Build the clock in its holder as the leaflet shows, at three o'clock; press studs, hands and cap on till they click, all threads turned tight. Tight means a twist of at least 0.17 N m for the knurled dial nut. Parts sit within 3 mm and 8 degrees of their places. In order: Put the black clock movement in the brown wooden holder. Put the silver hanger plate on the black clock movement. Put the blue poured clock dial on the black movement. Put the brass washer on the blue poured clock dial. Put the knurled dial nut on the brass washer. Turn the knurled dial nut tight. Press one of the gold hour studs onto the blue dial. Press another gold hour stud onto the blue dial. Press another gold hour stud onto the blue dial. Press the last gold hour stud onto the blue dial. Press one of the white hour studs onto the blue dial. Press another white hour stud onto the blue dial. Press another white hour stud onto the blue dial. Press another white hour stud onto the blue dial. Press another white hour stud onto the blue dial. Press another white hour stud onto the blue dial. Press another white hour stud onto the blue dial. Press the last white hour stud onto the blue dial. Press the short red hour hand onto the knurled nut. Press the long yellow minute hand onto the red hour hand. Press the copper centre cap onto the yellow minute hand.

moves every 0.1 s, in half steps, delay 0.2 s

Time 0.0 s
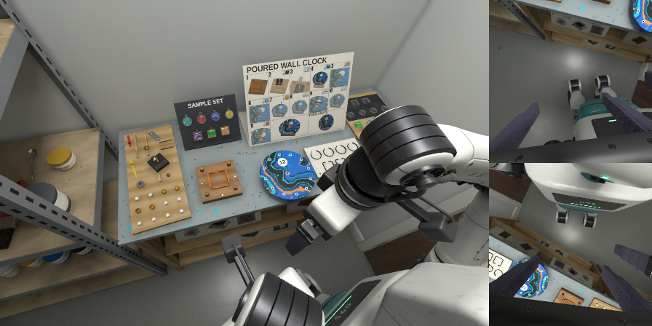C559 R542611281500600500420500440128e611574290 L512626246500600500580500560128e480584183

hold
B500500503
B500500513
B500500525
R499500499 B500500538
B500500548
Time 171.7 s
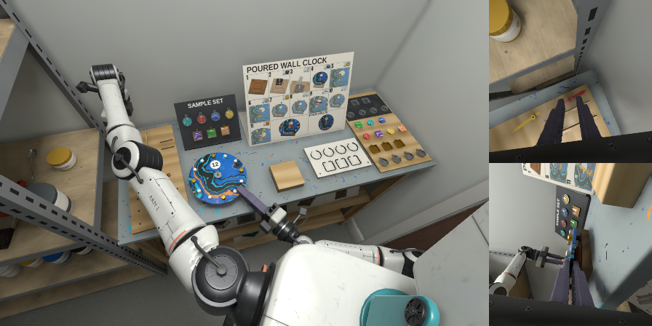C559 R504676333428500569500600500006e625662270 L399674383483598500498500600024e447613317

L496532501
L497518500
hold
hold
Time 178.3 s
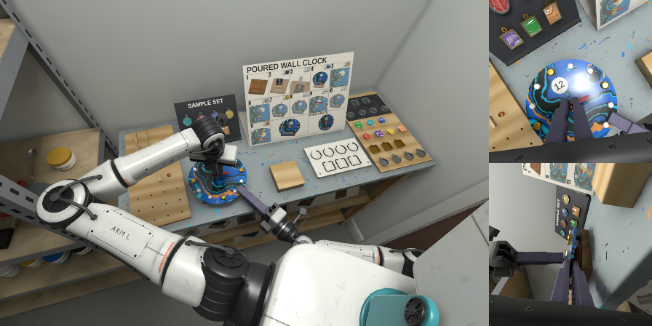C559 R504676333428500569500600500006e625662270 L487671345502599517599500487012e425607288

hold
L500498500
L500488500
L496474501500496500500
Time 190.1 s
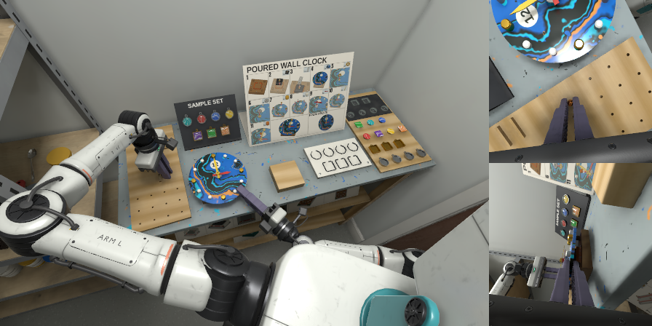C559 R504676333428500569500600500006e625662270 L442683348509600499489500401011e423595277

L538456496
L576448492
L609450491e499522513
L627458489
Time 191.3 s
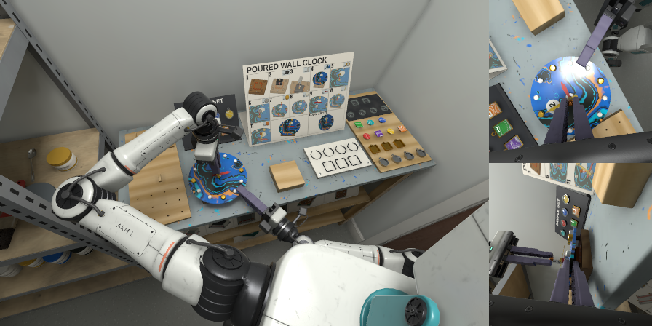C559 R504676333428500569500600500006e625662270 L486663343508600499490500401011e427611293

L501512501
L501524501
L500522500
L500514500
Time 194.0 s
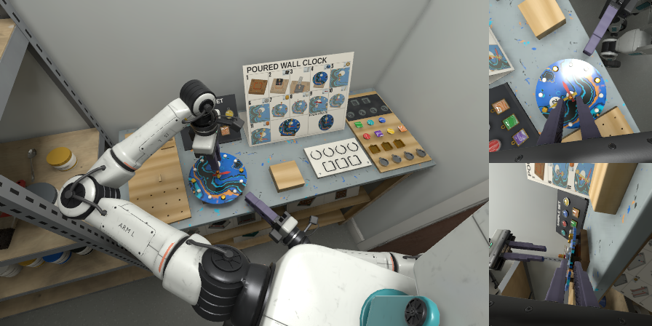C559 R513675325428500569500600500015e634661266 L487652343508600499490500401024e429613296

R509494492 L503470489499500504500
R510494490e504500496 L503468489e508492514
R510494490e511498497 L503468489500500503500e501474504
R509496492500500500525e509498497 L503470483501500504500e499468499
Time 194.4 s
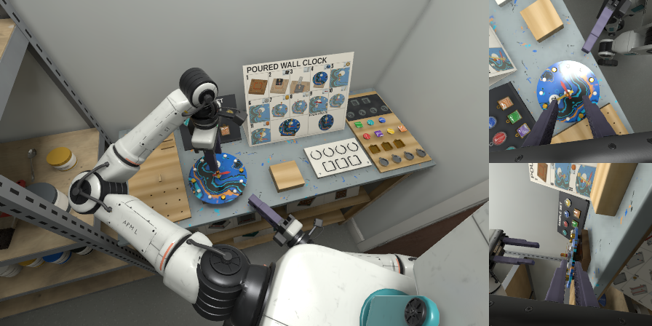C559 R514673323428500569500600500015e637661266 L487645340506600499490500401050e431613299

Re503500497 L507482470500500508500e497470497
L507492465500500508500e500476494
R500500500 L503498477e499490496
L500500492499500501500e500496497
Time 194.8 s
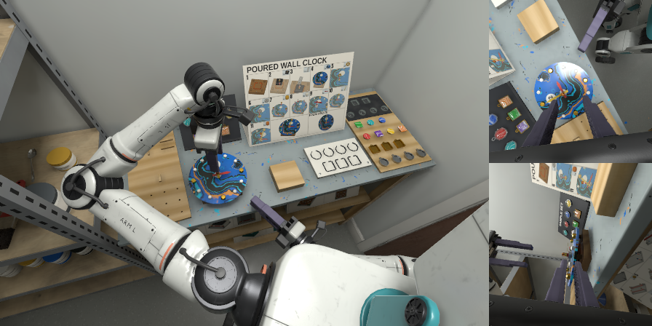C559 R516673322428500569500600500036e638661265 L488640335501600500490500401050e431606299

hold
hold
hold
hold
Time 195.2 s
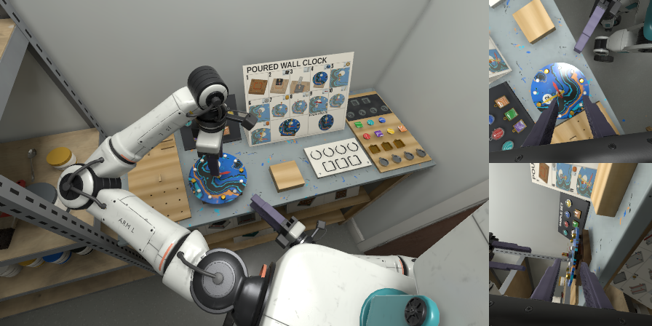C559 R516673322428500569500600500040e638661265 L488640334500600500490500401050e430606299

hold
hold
hold
hold
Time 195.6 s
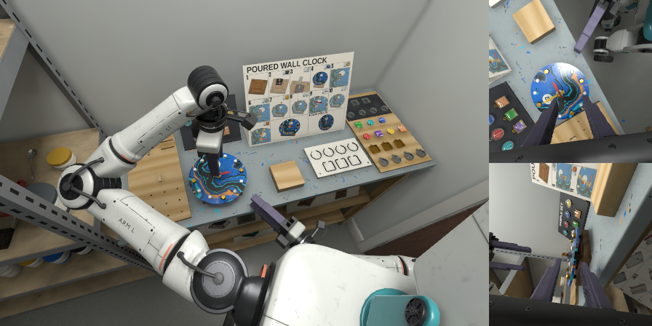C559 R516673322428500569500600500040e638661265 L488640334500600500490500401050e430606299

hold
hold
hold
hold
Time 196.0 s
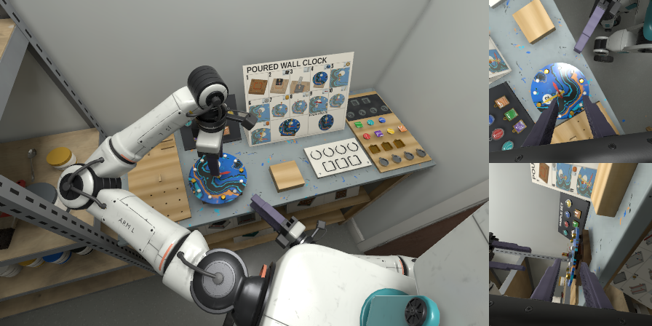C559 R516673322428500569500600500040e638661265 L488640334500600500490500401050e430606299

done
